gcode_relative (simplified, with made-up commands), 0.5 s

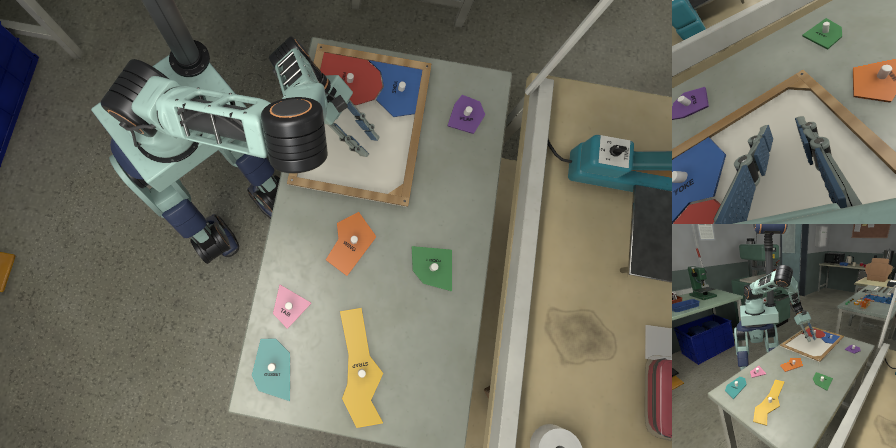R 286 356 78, 68 23 -70, 33 -95 0, 38. Camera 570 21 1164, -15 13 -98, 63 78 1

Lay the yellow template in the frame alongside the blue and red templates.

G91 G1 X102.4 Y-68.1 Z-0.6
